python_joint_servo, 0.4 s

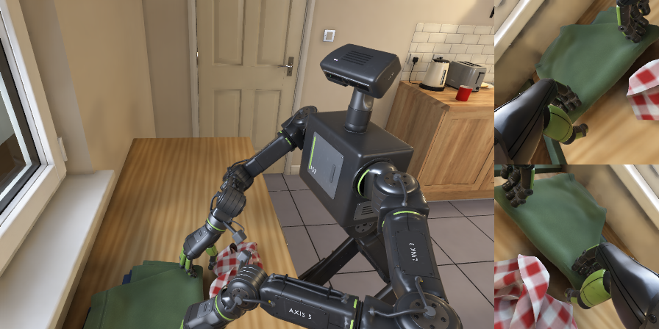R joints 51 1 -60 93 19 -99 58, 477 74 866, -9 -1 -100, 99 11 -9, 34, tips 15 23 125, 21 72 125, 4 72 126, -13 72 122, -27 74 109. L joints 78 63 -89 105 68 -52 26, 502 266 868, -8 4 -100, -92 38 9, 33, tips 14 -23 125, 21 -72 126, 4 -71 125, -13 -72 122, -28 -74 109. Torso joints 397. Base. Camera 576 680 1574, -28 -81 -51, -95 30 5
right.servo_j([0.894, 0.021, -1.056, 1.631, 0.338, -1.720, 1.004])
right.gripper.move(0.034)
right.move_thumb(0.015, 0.023, 0.125)
right.move_index(0.021, 0.072, 0.125)
right.move_middle(0.004, 0.072, 0.126)
right.move_ring(-0.013, 0.072, 0.122)
right.move_little(-0.027, 0.074, 0.109)
left.servo_j([1.354, 1.095, -1.559, 1.828, 1.191, -0.909, 0.446])
left.gripper.move(0.033)
left.move_thumb(0.014, -0.023, 0.125)
left.move_index(0.021, -0.072, 0.126)
left.move_middle(0.004, -0.071, 0.125)
left.move_ring(-0.013, -0.072, 0.122)
left.move_little(-0.028, -0.074, 0.109)
torso.move(0.397)
base.move(0.000, 0.000, 0.000)

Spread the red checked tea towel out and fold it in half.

right.servo_j([0.979, 0.071, -1.125, 1.796, 0.367, -1.798, 1.120])
right.gripper.move(0.042)
right.move_thumb(0.015, 0.019, 0.125)
right.move_index(0.021, 0.075, 0.125)
right.move_middle(0.004, 0.076, 0.126)
right.move_ring(-0.013, 0.075, 0.122)
right.move_little(-0.027, 0.077, 0.109)
left.servo_j([1.384, 1.207, -1.513, 1.977, 1.168, -0.894, 0.494])
left.gripper.move(0.042)
left.move_thumb(0.015, -0.018, 0.125)
left.move_index(0.021, -0.076, 0.126)
left.move_middle(0.004, -0.076, 0.125)
left.move_ring(-0.013, -0.075, 0.122)
left.move_little(-0.028, -0.077, 0.109)
